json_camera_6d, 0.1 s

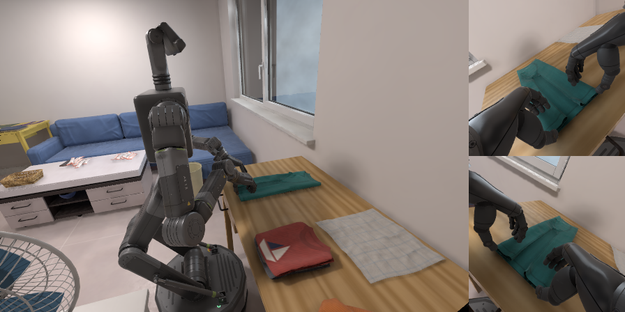R 42 166 1028, 2 80 61, 87 -31 38, 44, tips 15 17 124, 21 76 126, 4 76 125, -13 77 122, -28 79 109. L 14 123 1139, 13 98 15, -99 12 9, 44, tips 15 -17 125, 21 -76 125, 4 -76 125, -13 -77 122, -28 -78 109. Base. Camera 1362, -7 -92 -39
{"right": {"position": [0.042, 0.166, 1.028], "rotation": [-0.492, -0.520, 0.699, 0.871, -0.310, 0.382], "gripper": 0.044, "thumb": [0.015, 0.017, 0.124], "index": [0.021, 0.076, 0.126], "middle": [0.004, 0.076, 0.125], "ring": [-0.013, 0.077, 0.122], "little": [-0.028, 0.079, 0.109]}, "left": {"position": [0.014, 0.123, 1.139], "rotation": [-0.073, 0.162, -0.984, -0.989, 0.115, 0.092], "gripper": 0.044, "thumb": [0.015, -0.017, 0.125], "index": [0.021, -0.076, 0.125], "middle": [0.004, -0.076, 0.125], "ring": [-0.013, -0.077, 0.122], "little": [-0.028, -0.078, 0.109]}, "base": [0.000, 0.000, 0.000]}

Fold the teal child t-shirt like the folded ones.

{"right": {"position": [0.041, 0.168, 1.028], "rotation": [-0.492, -0.519, 0.699, 0.871, -0.310, 0.382], "gripper": 0.043, "thumb": [0.015, 0.017, 0.124], "index": [0.021, 0.076, 0.126], "middle": [0.004, 0.076, 0.125], "ring": [-0.013, 0.077, 0.122], "little": [-0.028, 0.079, 0.109]}, "left": {"position": [0.014, 0.123, 1.140], "rotation": [-0.073, 0.162, -0.984, -0.989, 0.115, 0.092], "gripper": 0.044, "thumb": [0.015, -0.017, 0.125], "index": [0.021, -0.076, 0.126], "middle": [0.004, -0.076, 0.125], "ring": [-0.013, -0.077, 0.122], "little": [-0.028, -0.078, 0.109]}, "base": [0.000, 0.000, 0.000]}
